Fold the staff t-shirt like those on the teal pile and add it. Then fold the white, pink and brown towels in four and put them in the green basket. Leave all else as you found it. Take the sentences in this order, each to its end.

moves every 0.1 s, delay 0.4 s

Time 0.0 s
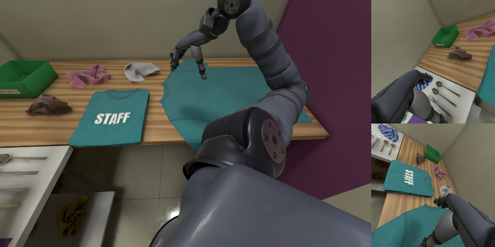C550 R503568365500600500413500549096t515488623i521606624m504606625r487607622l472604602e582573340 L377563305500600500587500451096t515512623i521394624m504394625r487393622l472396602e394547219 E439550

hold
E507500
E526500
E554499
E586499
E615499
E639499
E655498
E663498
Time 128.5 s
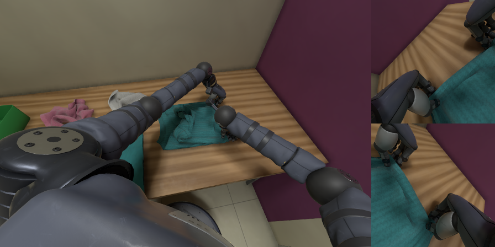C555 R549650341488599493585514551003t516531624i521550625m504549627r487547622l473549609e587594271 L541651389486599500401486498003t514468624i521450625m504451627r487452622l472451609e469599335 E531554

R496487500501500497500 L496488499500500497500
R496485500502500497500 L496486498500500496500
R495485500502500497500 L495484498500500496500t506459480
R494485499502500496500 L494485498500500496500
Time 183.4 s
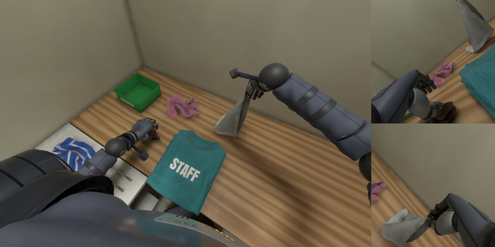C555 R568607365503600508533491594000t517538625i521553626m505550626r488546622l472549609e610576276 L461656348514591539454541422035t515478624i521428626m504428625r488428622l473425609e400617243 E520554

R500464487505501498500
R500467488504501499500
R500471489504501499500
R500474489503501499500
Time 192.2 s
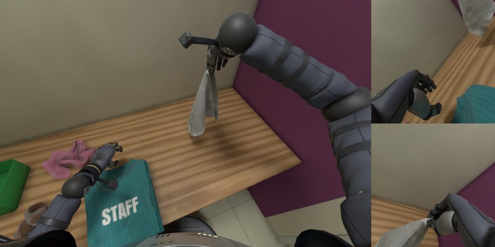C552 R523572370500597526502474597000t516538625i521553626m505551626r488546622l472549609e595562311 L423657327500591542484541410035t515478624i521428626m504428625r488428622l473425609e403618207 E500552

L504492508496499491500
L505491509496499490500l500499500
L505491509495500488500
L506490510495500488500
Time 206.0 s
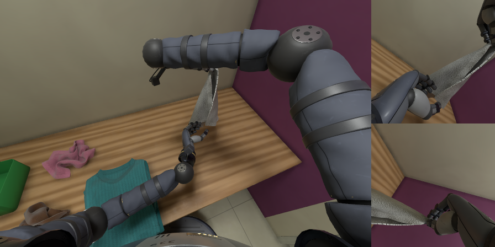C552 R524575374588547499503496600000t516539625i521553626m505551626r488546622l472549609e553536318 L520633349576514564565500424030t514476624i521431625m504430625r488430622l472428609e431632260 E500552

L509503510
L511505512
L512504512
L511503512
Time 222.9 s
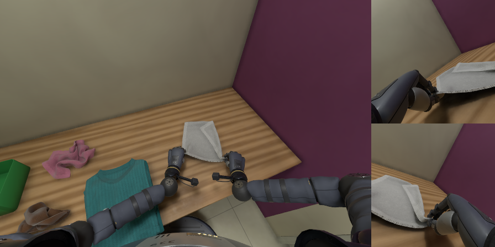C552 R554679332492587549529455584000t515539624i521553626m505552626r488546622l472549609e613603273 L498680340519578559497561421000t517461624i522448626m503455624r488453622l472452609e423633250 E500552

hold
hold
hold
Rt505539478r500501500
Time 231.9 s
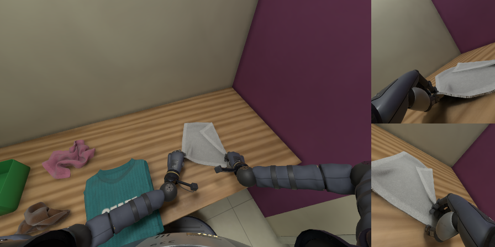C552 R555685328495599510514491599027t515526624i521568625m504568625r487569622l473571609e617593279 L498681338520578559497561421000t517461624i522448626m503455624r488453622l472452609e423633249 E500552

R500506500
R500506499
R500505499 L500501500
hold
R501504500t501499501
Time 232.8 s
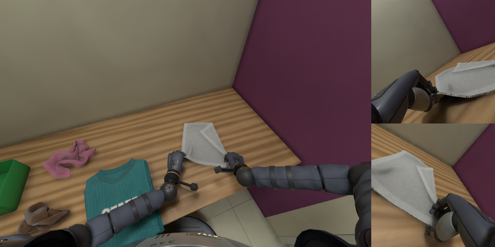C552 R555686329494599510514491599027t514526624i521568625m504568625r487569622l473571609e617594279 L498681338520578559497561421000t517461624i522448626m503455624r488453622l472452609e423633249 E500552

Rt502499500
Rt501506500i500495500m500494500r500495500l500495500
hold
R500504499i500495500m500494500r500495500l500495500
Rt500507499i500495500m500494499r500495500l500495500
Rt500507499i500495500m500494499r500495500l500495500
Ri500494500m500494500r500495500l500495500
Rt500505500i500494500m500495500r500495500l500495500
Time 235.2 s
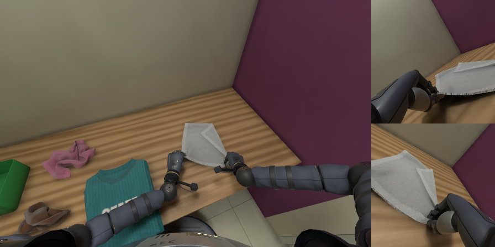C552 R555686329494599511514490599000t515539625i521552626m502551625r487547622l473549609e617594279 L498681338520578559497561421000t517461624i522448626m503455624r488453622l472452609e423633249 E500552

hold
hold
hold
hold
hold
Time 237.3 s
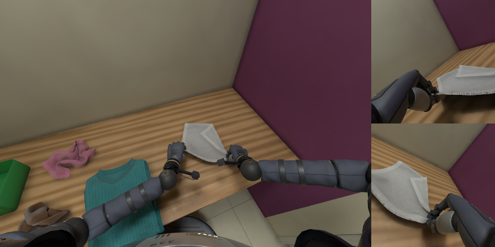C552 R556670332493599513515488598000t517539625i522552626m508552626r487547622l473549609e622585278 L499666342518586547495548413000t517461624i522448626m503455624r488453622l472452609e420630256 E500552

R502465512501500500500 L501465513494501501500e503491526
R502465512 L502465513495501501500e504490526
R501465512501500500500 L502466512495500501500e506489526
R502465511 L501467511494500501500e507489526
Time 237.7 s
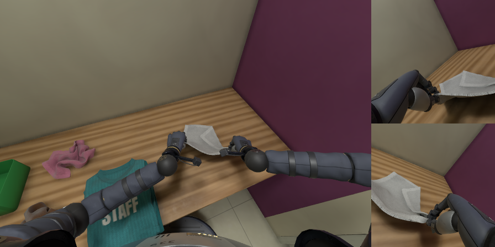C552 R556655337492598516515486598000t517539625i522552626m508552626r487547622l473549609e625578278 L499652346518591538493540409000t517461624i522448626m503455624r488453622l472452609e419627266 E500552

R501466510501500500500 L501467510495501500500e507489525
R501468509 L501469509496501500500e507489523
R501470508 L501471508496501501500
R501471507 L501472507496501501500
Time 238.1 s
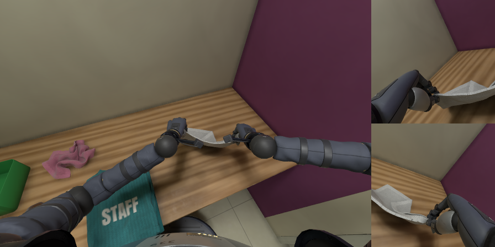C552 R557640342492598517515484598000t517539625i522552626m508552626r487547622l473549609e628571278 L500638351516594531492532406000t517461624i522448626m503455624r488453622l472452609e421623277 E500552

R500474505 L501475506496500500500
R500477505 L501478505497500500500
R501479504 L500481504498500501500
R501483503 L500485503498500501500
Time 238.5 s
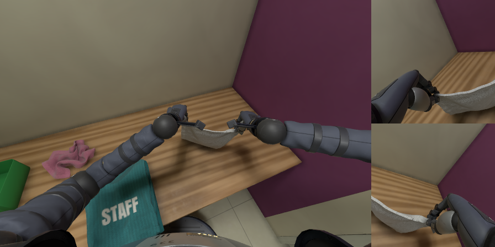C552 R558627346492598518516484597000t517539625i522552626m508552626r487547622l473549609e629566278 L501626354516595525490527404000t517461624i522448626m503455624r488453622l472452609e424619284 E500552

R500491502 L500491502
R500497501
hold
hold
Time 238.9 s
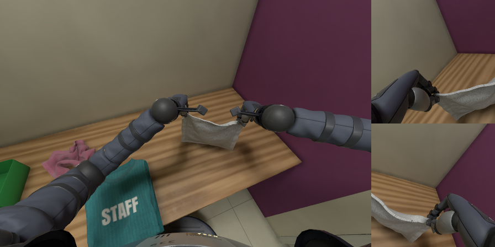C552 R558617348492598518515484597000t517539625i522552626m508552626r487547622l473549609e629563278 L501616356516597520490522403000t517461624i522448626m503455624r488453622l472452609e427615291 E500552

hold
hold
hold
hold
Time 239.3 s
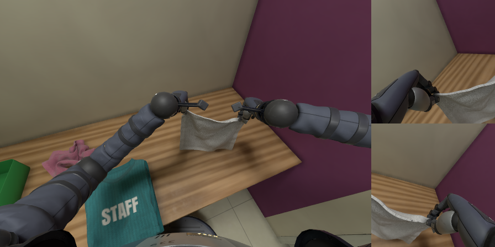C552 R558614348492598518516484597000t517539625i522552626m508552626r487547622l473549609e629562278 L501613357515597519490521403000t517461624i522448626m503455624r488453622l472452609e428613293 E500552

hold
hold
hold
hold
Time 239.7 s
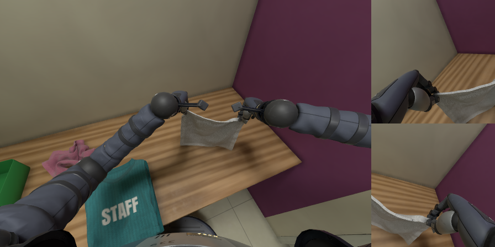C552 R558614348492598518516484597000t517539625i522552626m508552626r487547622l473549609e629562278 L501613357515597519490521403000t517461624i522448626m503455624r488453622l472452609e428613293 E500552

hold
hold
hold
hold
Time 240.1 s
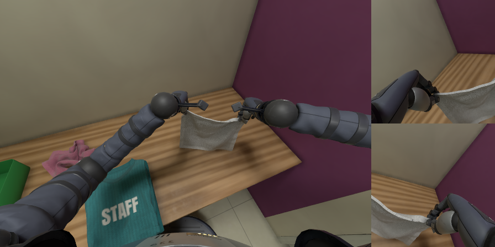C552 R558614348492598518516484597000t517539625i522552626m508552626r487547622l473549609e629562278 L501613357515597519490521403000t517461624i522448626m503455624r488453622l472452609e428613293 E500552

hold
hold
hold
hold
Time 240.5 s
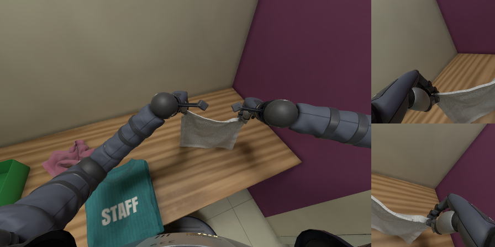C552 R558614348492598518516484597000t517539625i522552626m508552626r487547622l473549609e629562278 L501613357515597519490521403000t517461624i522448626m503455624r488453622l472452609e428613293 E500552

hold
hold
hold
hold
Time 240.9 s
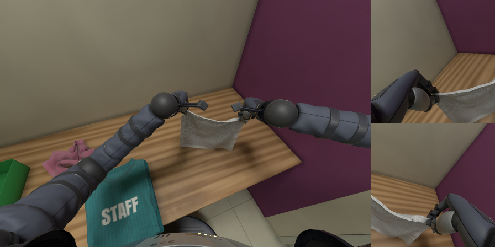C552 R558614348492598518516484597000t517539625i522552626m508552626r487547622l473549609e629562278 L501613357515597519490521403000t517461624i522448626m503455624r488453622l472452609e428613293 E500552

hold
hold
hold
hold
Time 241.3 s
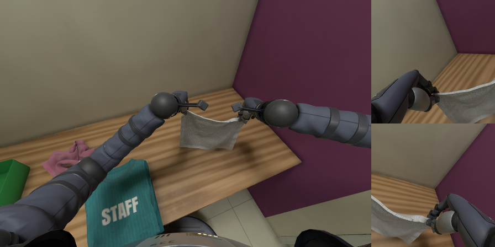C552 R558614348492598518516484597000t517539625i522552626m508552626r487547622l473549609e629562278 L501613357515597519490521403000t517461624i522448626m503455624r488453622l472452609e428613293 E500552

hold
hold
hold
hold
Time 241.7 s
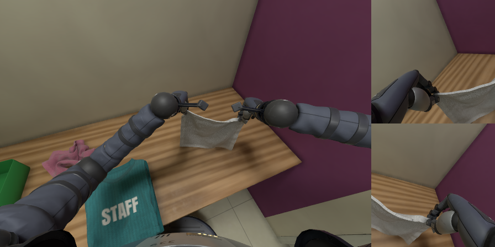C552 R558614348492598518516484597000t517539625i522552626m508552626r487547622l473549609e629562278 L501613357515597519490521403000t517461624i522448626m503455624r488453622l472452609e428613293 E500552

hold
hold
hold
hold
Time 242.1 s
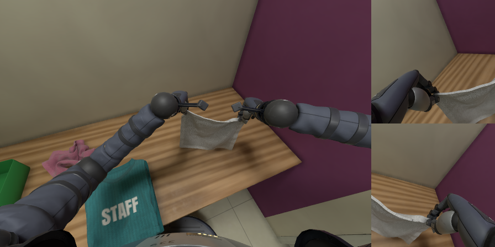C552 R558614348492598518516484597000t517539625i522552626m508552626r487547622l473549609e629562278 L501613357515597519490521403000t517461624i522448626m503455624r488453622l472452609e428613293 E500552

hold
hold
hold
hold
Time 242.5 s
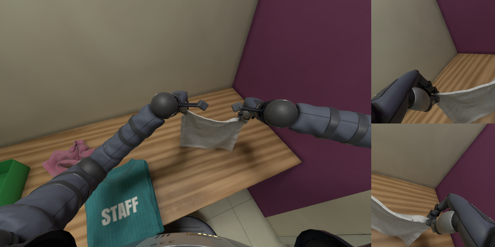C552 R558614348492598518516484597000t517539625i522552626m508552626r487547622l473549609e629562278 L501613357515597519490521403000t517461624i522448626m503455624r488453622l472452609e428613293 E500552

hold
R500501500 L500501500
R500505502 L500505501499500500500
R500510504 L500509502499501501500
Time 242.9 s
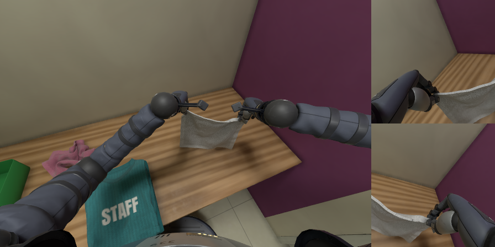C552 R558614348492598518516484597000t517539625i522552626m508552626r487547622l473549609e629562278 L501613357515597519490521403000t517461624i522448626m503455624r488453622l472452609e428613293 E500552

R501512505499500499500e498501504 L500512504499501502500
R501514506e497501505 L500513506499500502500
R501514508499500500500 L500515507498500502500
R501516509498500500500 L501516507498500502500
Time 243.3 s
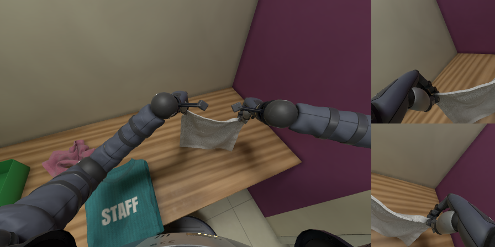C552 R558615349492598518516484597000t517539625i522552626m508552626r487547622l473549609e629563278 L501615357515597519489520403000t517461624i522448626m503455624r488453622l472452609e428614292 E500552

R502516511 L501516509498501502500
R502517513498499500500 L501517511498501501500
R502516515498499500500 L501517514498500500500
R502517517498500500500 L502517516498500500500
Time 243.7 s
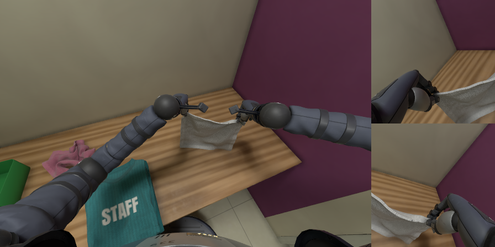C552 R559621352493599516515485598000t517539625i522552626m508552626r487547622l473549609e627564280 L501621360512598516488518402000t517461624i522448626m503455624r488453622l472452609e429614292 E500552

R502517518498500500500 L503517519498500500500
R503517520498500500500 L503518521498500500500e506494508
R503517520498500500500 L503518521498500500500
R503517520498500501500 L503517522498500501500
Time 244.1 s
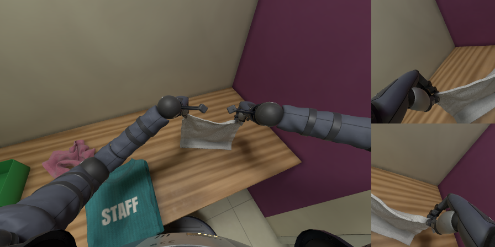C552 R559629358493599513515488598000t517539625i522552626m508552626r487547622l473549609e625566284 L501628365511599513488514402000t517461624i522448626m503455624r488453622l472452609e430614293 E500552

R503517520498500501500e490502512 L503518521
R503517520 L503518520499500500500
R503517520 L502518519
R502517518499500500500 L502517520499500500500
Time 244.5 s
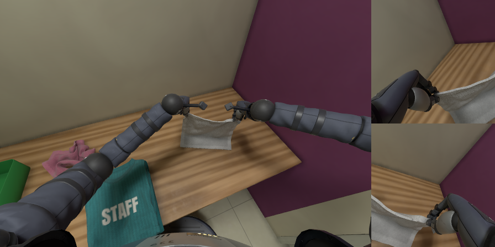C552 R560636366493599509515492599000t517539625i522552626m508552626r487547622l473549609e621569288 L503635373511599510487511401000t517461624i522448626m503455624r488453622l472452609e434612296 E500552

R502516518 L502516519
R502515518 L503515518
R502515516500500500500 L503515517499500500500
R502514515499500500500 L502513516
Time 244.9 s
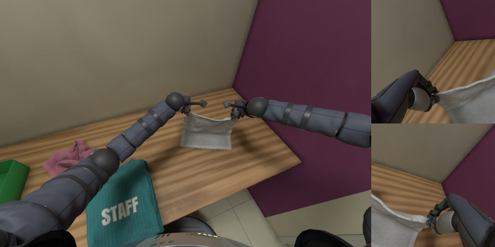C552 R562642374492599507515494599000t517539625i522552626m508552626r487547622l473549609e617570292 L504642381510599508487509401000t517461624i522448626m503455624r488453622l472452609e438610298 E500552

R502512514 L502512514
R502510513 L501511513
R501509511500500500500 L501510511500500500500
R502507509 L501508509
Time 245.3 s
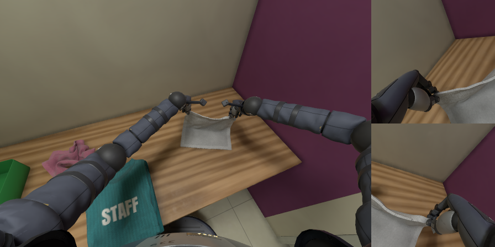C552 R563650382492600506515495599000t517539625i522552626m508552626r487547622l473549609e611574297 L505649390510599506487507401000t517461624i522448626m503455624r488453622l472452609e445606302 E500552

R501505505 L502504505
L500502502500500500500
hold
hold
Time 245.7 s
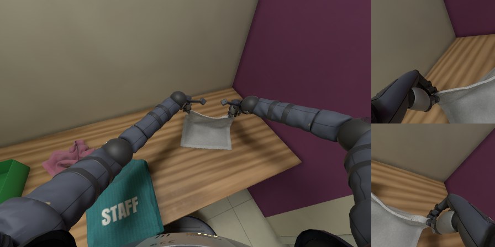C552 R563654387492600505514496599000t517539625i522552626m508552626r487547622l473549609e607576300 L506654395510599506487507401000t517461624i522448626m503455624r488453622l472452609e450603304 E500552

L500500499
hold
hold
R499501495501499500500 L499501494502500500500
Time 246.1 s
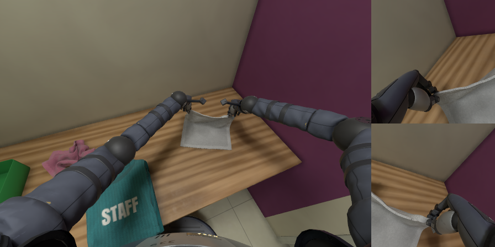C552 R564655388492600505514496599000t517539625i522552626m508552626r487547622l473549609e607577300 L506655397510599506487507401000t517461624i522448626m503455624r488453622l472452609e451603304 E500552

R498503489503499500500 L498502488504500500500
R497504485504499500500e509502492 L497504484506499499500
R497504484505499499500 L497504482507499499500
R497506482505499499500 L496506479508498499500
R497509481505499499500 L496507478509498499500
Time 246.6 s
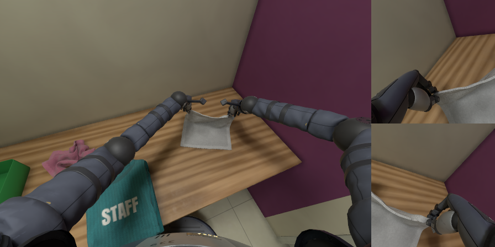C552 R563655387492599506514495599000t517539625i522552626m508552626r487547622l473549609e608577298 L506655395510599507487509401000t517461624i522448626m503455624r488453622l472452609e448606302 E500552

R497510480506499499500 L497509476510499499500e483520475
R497511479507500500500 L496510476511499499500e484519473
R497514479508500500500 L495513475511499499500e488520470
R497516479508500499500 L496515475512499499500e491520468
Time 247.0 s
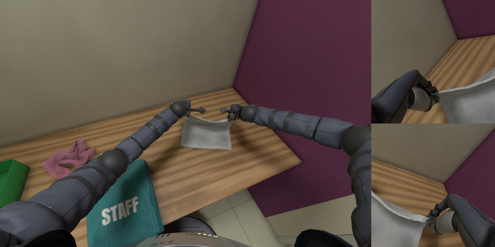C552 R562657380493599513512488598000t517539625i522552626m508552626r487547622l473549609e612580294 L504657387511598519489520403000t517461624i522448626m503455624r488453622l472452609e441615293 E500552

R496518479507501499500 L496517476512499498500
R497519480507501499500 L496519477512499498500
R497519482507500499500 L495520479511499499500
R497520484507500500500 L496520480510499499500
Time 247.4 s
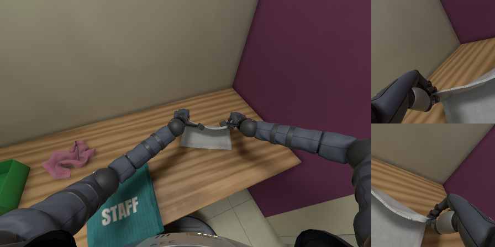C552 R561663372494597524512477597000t517539625i522552626m508552626r487547622l473549609e615587287 L503661377512593534491535407000t517461624i522448626m503455624r488453622l472452609e435624281 E500552

R497521486506500500500 L497520482509499499500
R498520487504501499500e495514494 L497521484508499499500
R498519489504501499500e494511496 L497520486507499499500
R498518491504500500500 L498519487506499500500
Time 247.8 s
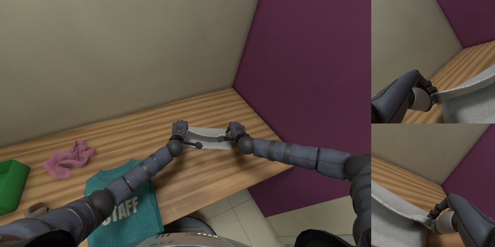C552 R560670364495594534512467594000t517539625i522552626m508552626r487547622l473549609e615594281 L501669368514586550494551414000t517461624i522448626m503455624r488453622l472452609e435631266 E500552

R499517492503500500500 L498516490505500500500
R499514493 L498514492504500499500
R499508496501500500500 L499509495
L500503498501500500500
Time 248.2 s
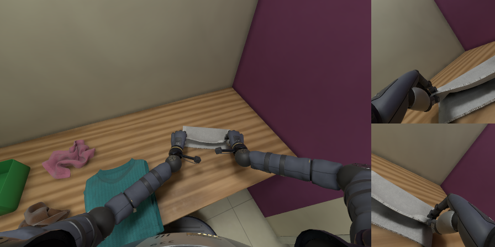C552 R559678359496592540513461591000t517539625i522552626m508552626r487547622l473549609e612600278 L500677362514580559496560420000t517461624i522448626m503455624r488453622l472452609e437633258 E500552

hold
hold
hold
hold
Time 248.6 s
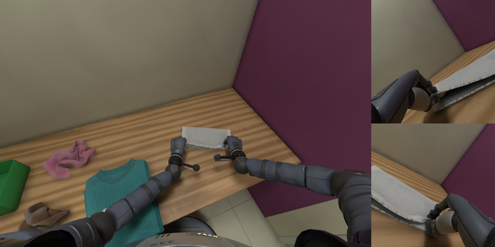C552 R558683357496591542513459590000t517539625i522552626m508552626r487547622l473549609e611603277 L499682359515577562496563423000t516461624i522448626m503455624r488453622l472452609e437634257 E500552

Rt503537480i497478489m497489494r500502500l499502500 Lt503466481i496522489m502505496r500498500l500498500
Rt500518491i499493496m497499497r499511501l498510501 Lt501484493i498504498m501495500r499493501l499490501
Rt498494499i499511500m497512500r499515501l498518501 Lt499507499i499489499m499480502r499478502l498482501
Rt498485500i499516500m498515500r500518501l500520500 Lt498516501i499485500m500477502r500484500l500483500
Rt498482500i499517499m498517500r501511499 Lt497520501i499482499m500478501
Rt499487501i500510499m499509500r501509499 Lt499513501i499490499m501490500r501494498l501493499
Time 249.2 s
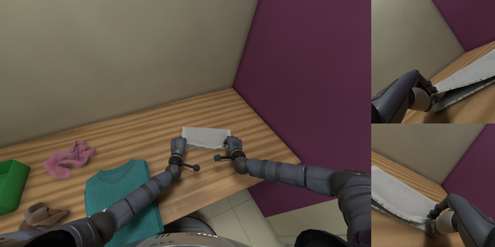C552 R558683357496591542513458590000t517539625i522553626m507552626r487548622l472549609e611603277 L499681359514577563496564423000t517460624i523448626m504454624r488452622l472451609e437634257 E500552

Rt500495500i500503499m500503500l501503499 Lt500504500i500497499m500498500l501495500
Rt501500500i500499500r500503500 Li500502500
Lt500499500
Rt500501500 Li500501500
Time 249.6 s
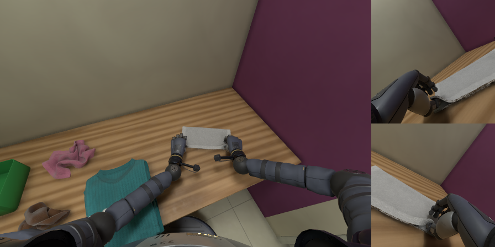C552 R558683357496590542513458590028t515526624i521569626m504569625r487566622l472570610e611603277 L499681359514577563496564423029t515475624i521430626m504431625r487435622l472432610e437634257 E500552

hold
hold
hold
hold
hold
